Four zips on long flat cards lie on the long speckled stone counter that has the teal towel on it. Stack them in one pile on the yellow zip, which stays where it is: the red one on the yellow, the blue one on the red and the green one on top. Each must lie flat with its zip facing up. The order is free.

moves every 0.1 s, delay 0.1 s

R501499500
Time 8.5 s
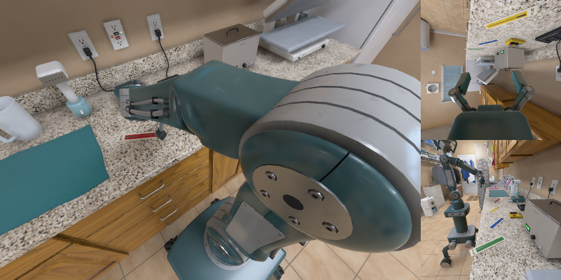C552 R480591360545560566415505553070

B500497500
B499490499
B498481498
B497471497
B496461496
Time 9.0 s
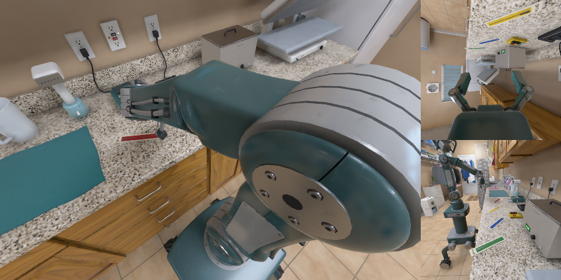C552 R481591361545560566415505553070

B496454495
B495448494
B494443493
B493438493
B494436493
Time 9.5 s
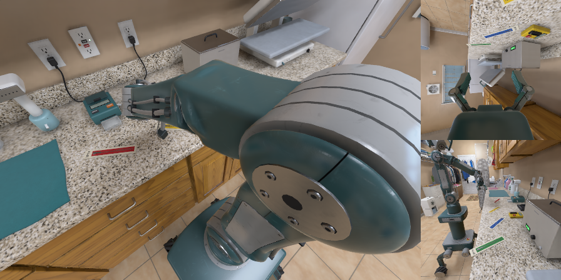C552 R481591361545560566415505553070

B494434492
B493434492
B493435493
B494438493
B495442493
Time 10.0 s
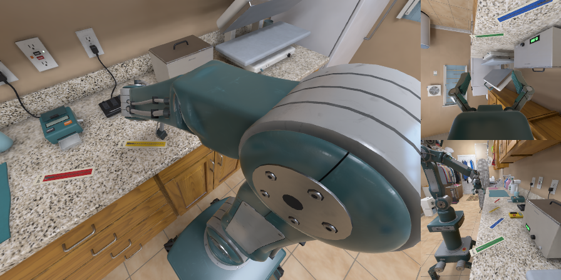C552 R480591360545560566415505553070

B495447494
B495453495
B496461496
B497469497
B498478497
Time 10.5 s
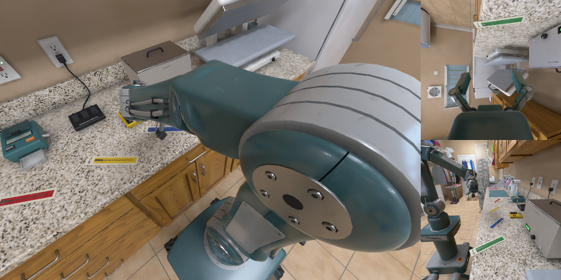C552 R480591360545560566415505553070

B499488498
hold
hold
hold
hold
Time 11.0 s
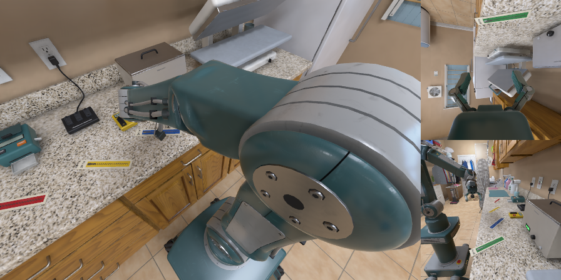C552 R480591360545560566415505553070

hold
R488500495501499506485 B500500500
R474501489503498514500
R461503483503498521500
R451505480501498525500
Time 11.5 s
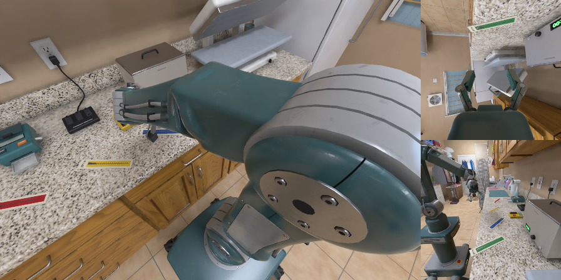C552 R472592357535564569414491551055

R446505478499498527500
R446506477497499527500
R445507477494500526500
R445508477492500525500
R446508477490501523500
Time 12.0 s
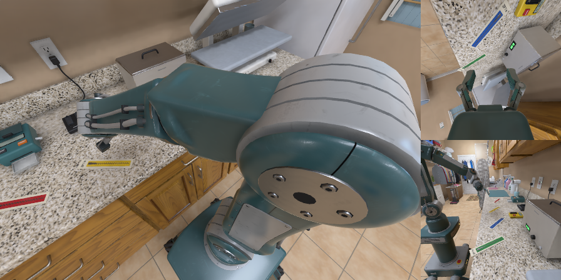C552 R442596345500575566427454551055

R446508477488501521500
R445509477486502519500
R446509477485503517500
R447510477484503515500
R447511477483504513500
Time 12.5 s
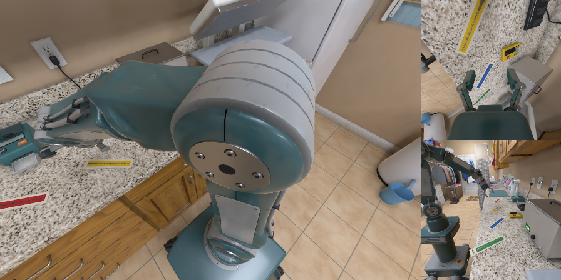C552 R412602332474584548449446567055

R447512477483504511500
R447512477483505509500
R448513477483505507500
R449514477483505505500
R449515478484506503500
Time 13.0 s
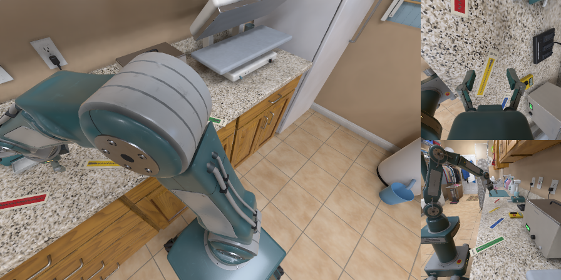C552 R382610320463590523463463585055

R449516478484506502500
R449518478485506501500
R450519478486507500500
R451520478486507499500
R453520479487506498500
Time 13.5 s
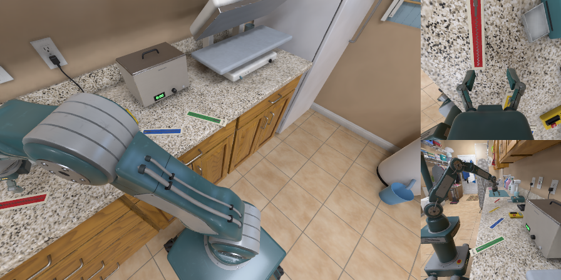C552 R354620308463593502476488596055

R462518483491504498500
R473514488495502500500
R486507493498501501500
R496501497
R501498500
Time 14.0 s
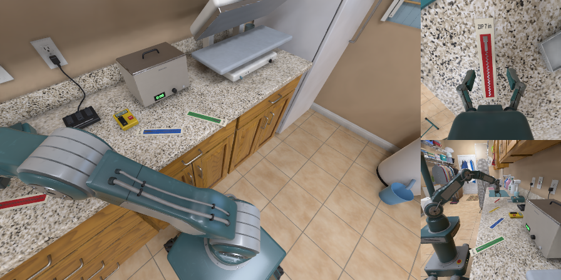C552 R338628301465594493481500598055

hold
hold
hold
R502497500
R502496500
hold
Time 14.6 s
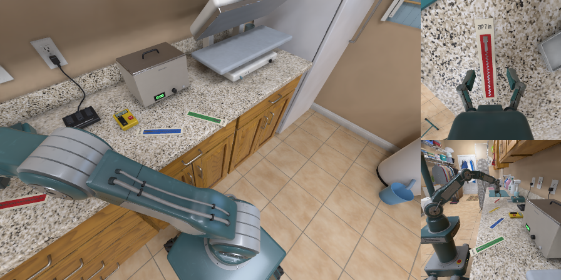C552 R338627301465593493481500598055

R502498500
hold
hold
R498509496
R495519492500499500500
R496524493
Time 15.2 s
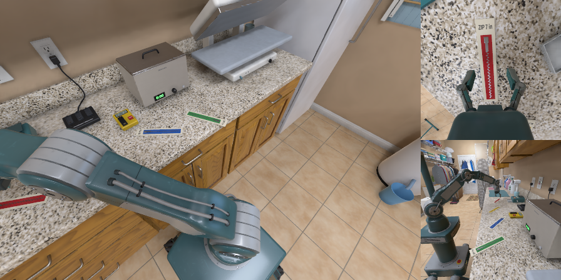C552 R337631300465593493480500598055

R499523496500499500500
R500517498
R501510499
R502503500
hold
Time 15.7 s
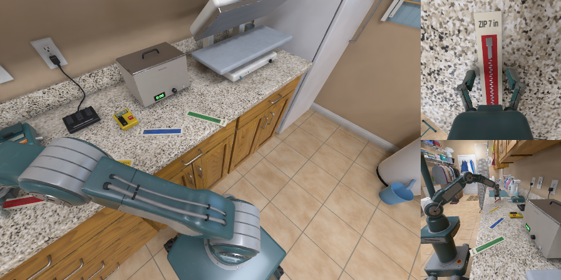C552 R336640298465593493479500598055

hold
R502500500500500500490
R502500500500500500490
R502500500500500500490
R502501500500500499490
R501502500500500499490
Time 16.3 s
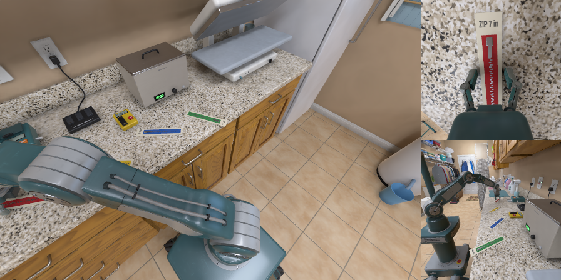C552 R336640298465593492479500598046

R501502500500500500490
R501502500500500500490
R502503499500500500490
R502503499500500500490
R502503499500500499490
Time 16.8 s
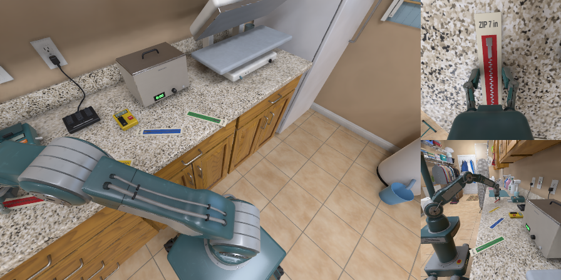C552 R336639298465593493479500598039

hold
hold
R502488500
R505474501
R519467509500502501500
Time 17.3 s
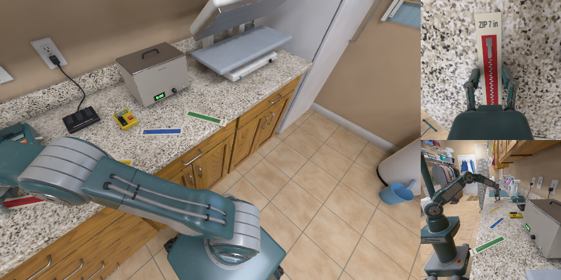C552 R336638298466594493479500598039

R535472518500505500500
R545482523500506500500
R548492524500506500500
R549497525500506500500
R550499524500506499500
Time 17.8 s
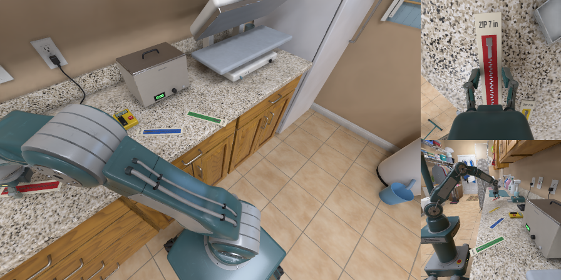C552 R354627308464593495487500599039

R550501524500506499500
R547502523500506499500
R540502520500505500500
R531501515500503500500
R517500508
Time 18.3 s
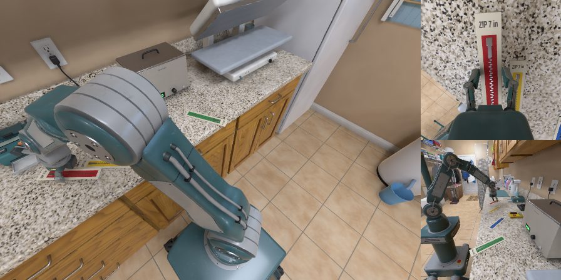C552 R379629320464593499498500600039

R506499502
hold
hold
R510500509
R520502518501500500500
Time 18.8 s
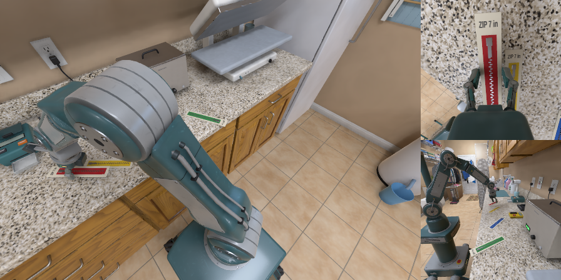C552 R383629322465594499499500600039

R527504523
R529507525
R524513522500499500500
R517517515
R510514507
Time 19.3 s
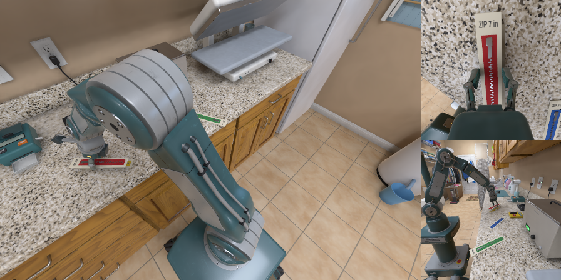C552 R396634334464593499498500600039

R504508502501500500516
R502504500
hold
hold
hold
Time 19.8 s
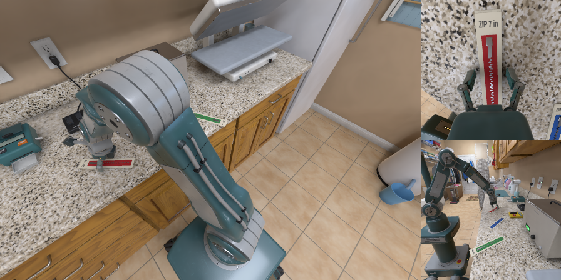C552 R398639336465594500498499600055

hold
R502481501
R505465505
R520466517
R534476530499500499500
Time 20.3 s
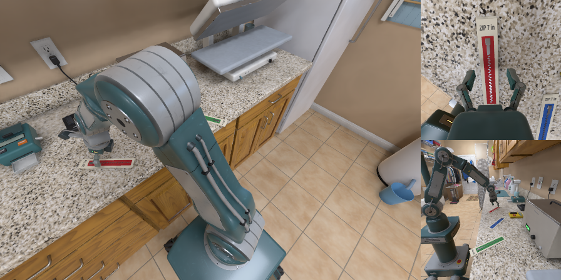C552 R400630338465593500498499600055

R542487538
R544495540
R545499540500500499500
R545501540
R545502540500501499500
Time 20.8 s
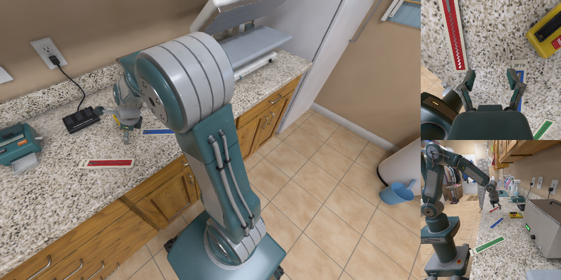C552 R423625358466594499498500600055

R544503539
R538503533500500499500
R529503526
R517501514
hold
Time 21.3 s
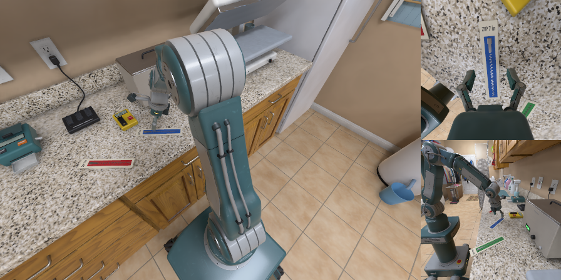C552 R442627376466594499498501600055

hold
hold
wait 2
R500499499
hold
hold
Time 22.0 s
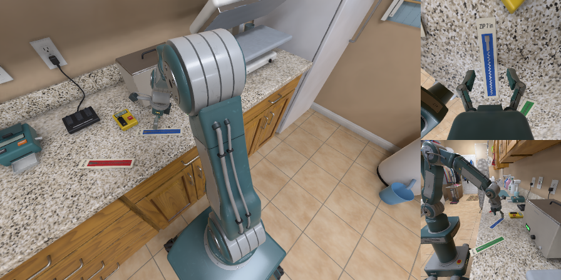C552 R442627376467594499498501600055

hold
R497509497501499499500
R494519495
R496524496500498500500
R499523498
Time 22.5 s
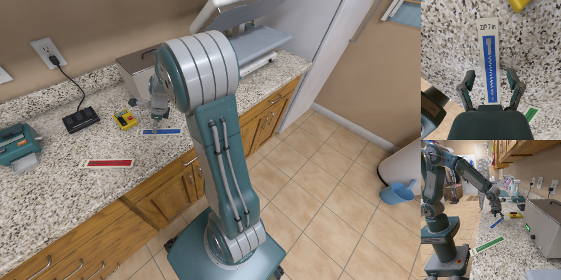C552 R440633375468595499497500600055

R500516499
R500508499
R501503499
hold
hold
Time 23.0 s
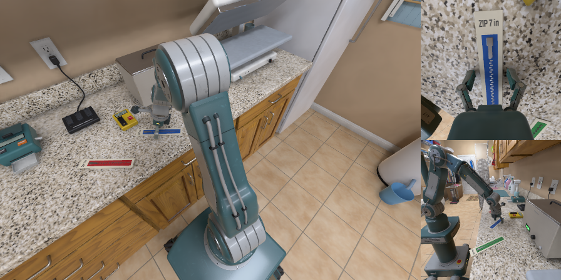C552 R440641375467594499496500600055

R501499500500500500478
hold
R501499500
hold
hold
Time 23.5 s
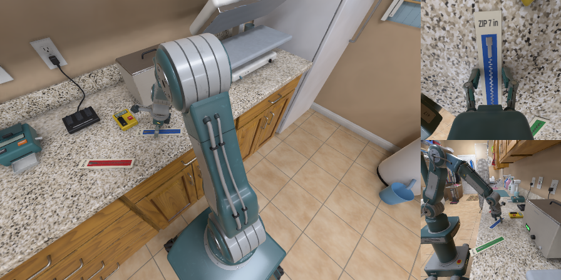C552 R440640375467594499496500600039

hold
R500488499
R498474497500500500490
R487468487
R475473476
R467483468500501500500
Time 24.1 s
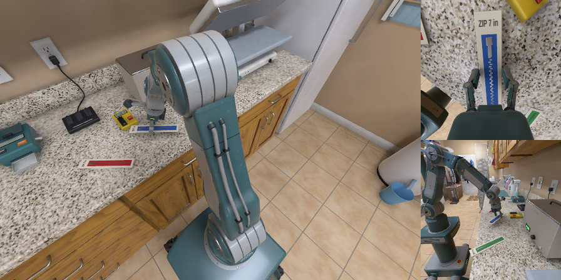C552 R436630371467595499496500600040

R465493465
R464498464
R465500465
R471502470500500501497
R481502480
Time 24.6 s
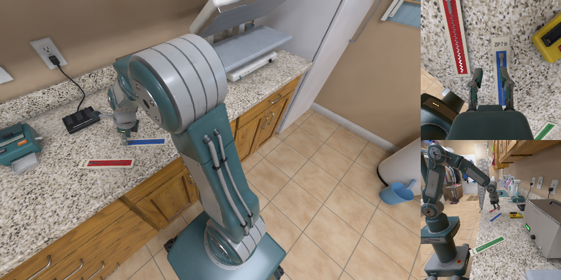C552 R416628352468595499497500600029

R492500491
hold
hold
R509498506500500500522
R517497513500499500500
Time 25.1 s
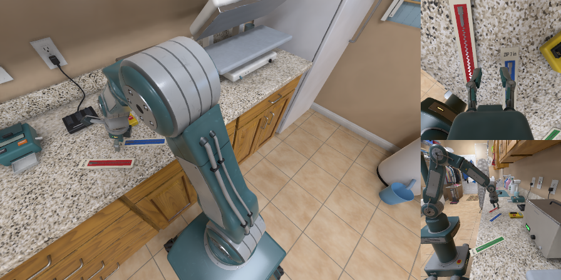C552 R413629349467595499497500600034

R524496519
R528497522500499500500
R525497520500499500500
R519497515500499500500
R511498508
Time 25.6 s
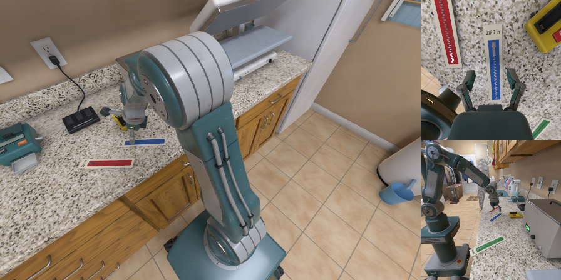C552 R425628359467594499495500600055

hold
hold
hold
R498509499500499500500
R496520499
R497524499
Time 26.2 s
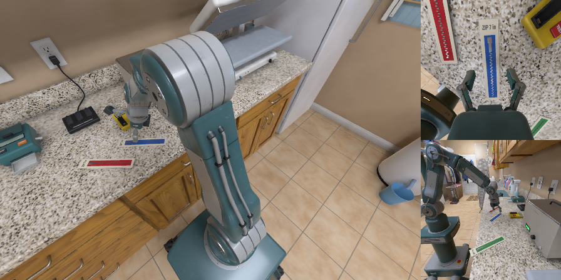C552 R426629361467595498494500600055

R499521500
R501515500500500501500
R501509500
hold
R501500499
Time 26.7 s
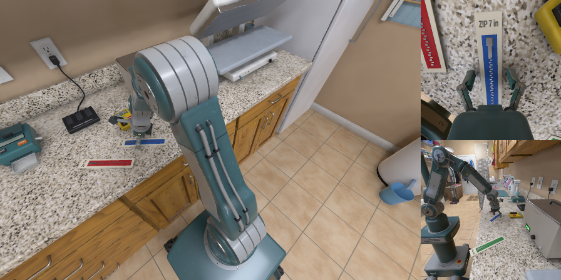C552 R424640361467594498494500600055

R502499499500500500478
hold
R501499500
hold
hold
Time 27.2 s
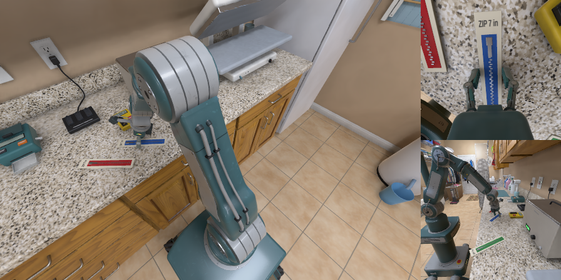C552 R425640361467594498494500600039

hold
R500485499
R497470497500500500490
R485467486500501500500
R474475474500502500500
R472488471500502500500
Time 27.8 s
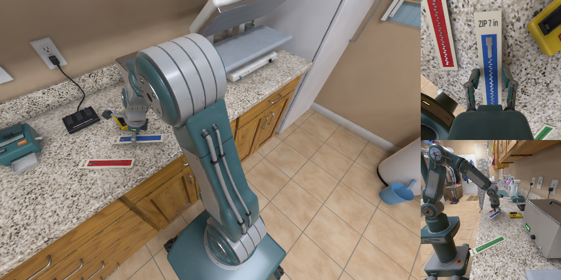C552 R421630358467594498495500600039

R476499477500502501500
R487502487
hold
hold
R502498500
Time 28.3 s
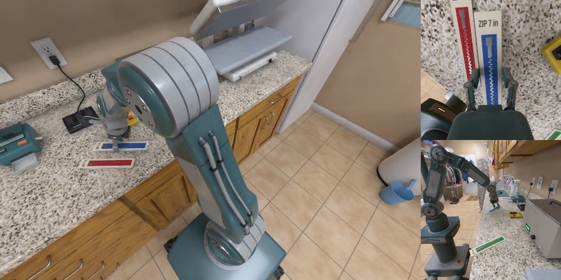C552 R411629348467594499498500600039

hold
hold
R502498500
hold
hold
R502498500
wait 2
R493500492
R484502483
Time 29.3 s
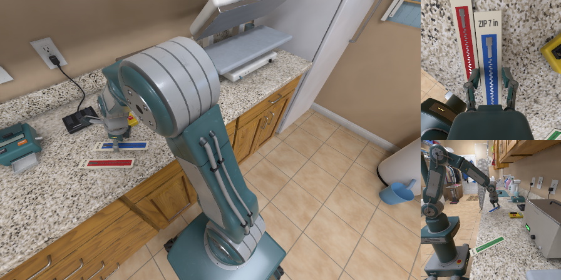C552 R411629348467594499498500600039

R477505477
R475508475
R480513479
R487516486
R495514493
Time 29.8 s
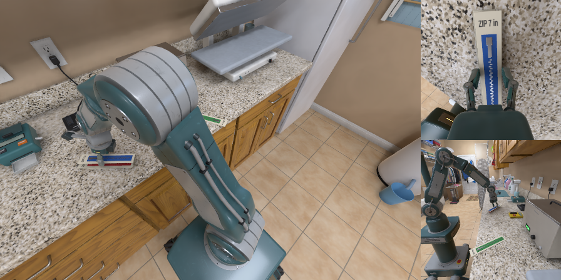C552 R399634337467594499498500600039

R500508498500500500516
R502503500
hold
R501498500
hold
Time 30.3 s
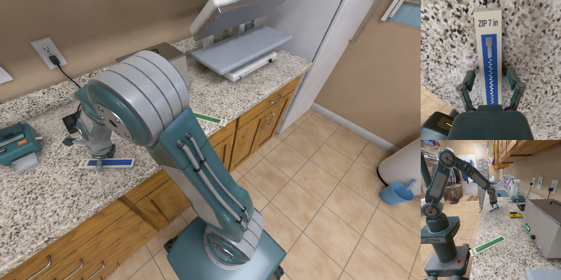C552 R398638336467595499498500600055

hold
R502481501
R506465504500501500500
R523466514500503500500
R539477524500505500500
R548487530500506500500
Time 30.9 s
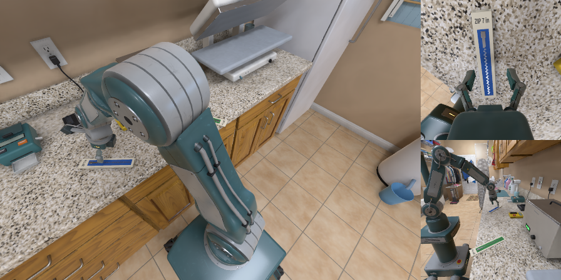C552 R405627340467594500501500600055

R551495532500506500500
R551499532500506500500
R551500532500506500500
R552500532500506499500
R552500532500506499500
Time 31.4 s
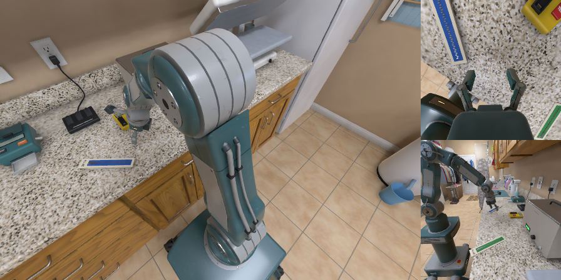C552 R432625357467594504512500599055

R551500532500506500500
R551500533500506500500
R551501533501506499500
R551501532501506499500
R551502532500506499500
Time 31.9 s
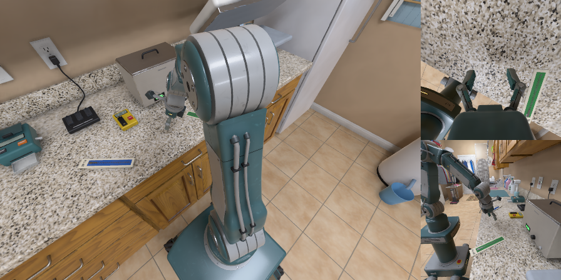C552 R460625375467594508523500597055

R552502532500506499500
R552502532500506500500
R550503531500506500500
R542503527500505499500
R533502521501504499500
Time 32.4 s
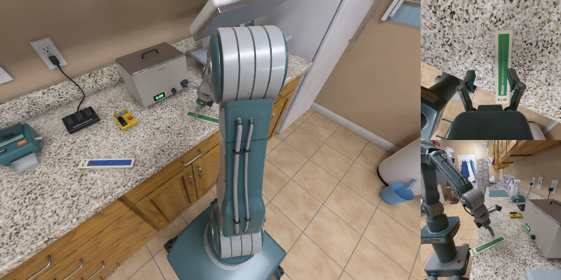C552 R487627392468594511534501594055

R519501512
hold
hold
hold
hold
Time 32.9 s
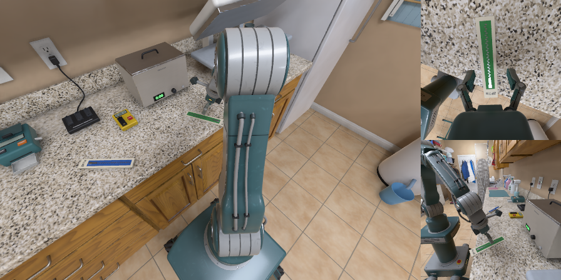C552 R493628397469594512536500593055

hold
R499499498
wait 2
R500498499
hold
R500500499
R496508499500499500500
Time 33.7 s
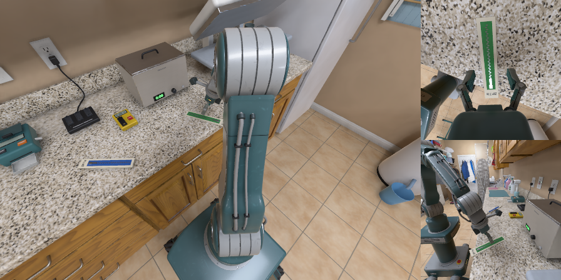C552 R493628397469594512536500593055

R493517498
R494522498500499500500
R497522498
R499516499
R500508499
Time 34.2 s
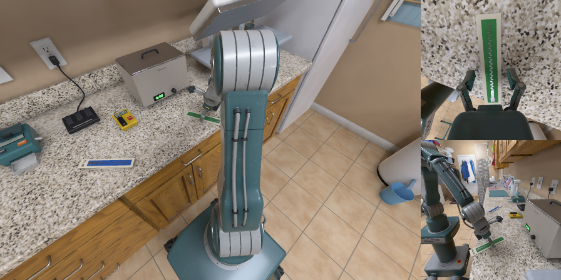C552 R490638396469594511535500594055

R500502499
hold
hold
R501498499500500500478
hold
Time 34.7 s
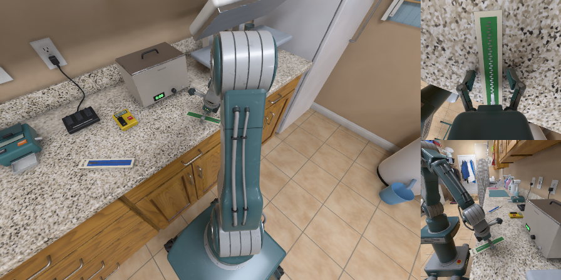C552 R490640396469594511535500594055

hold
hold
hold
hold
R498481499
R494464496500499500490
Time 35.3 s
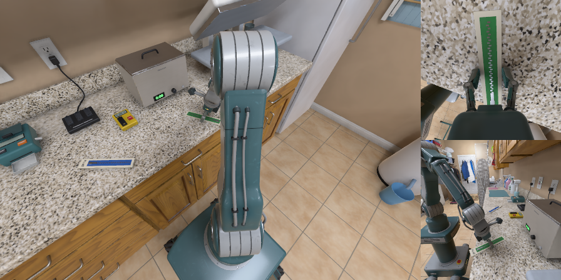C552 R490639396469595511535500594039

R477464485500496500500
R459475474500494500500
R450487468500493500500
R448495466500492501500
R447498466500492501500
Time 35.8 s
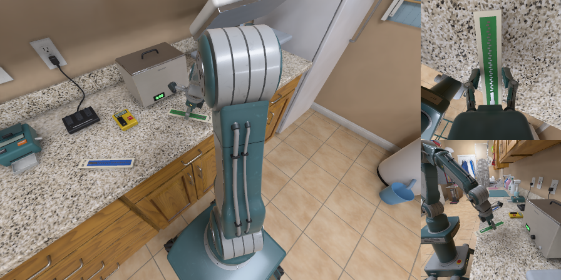C552 R472626385469595509526500597039

R447499466500493501500
R447500466499493501500
R446500466499492501500
R446499467500492501500
R447500467500493501500
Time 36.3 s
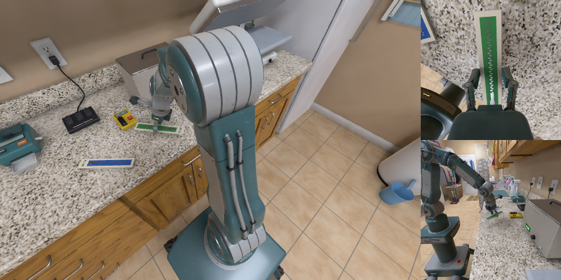C552 R442626367468595504512500599039

R447501467500493501500
R448502467500493500500
R455501471500493500500
R465501478499495501500
R481500488499497501500
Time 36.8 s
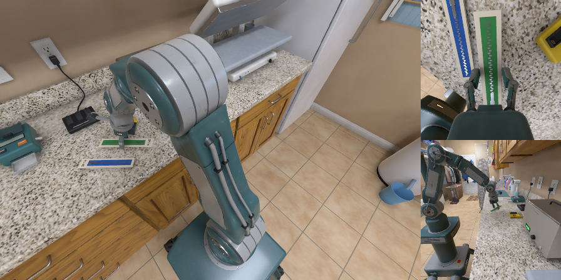C552 R415627350468595500499500600039

R495499496500499501500
R501498500
hold
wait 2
R502499501
R503498502
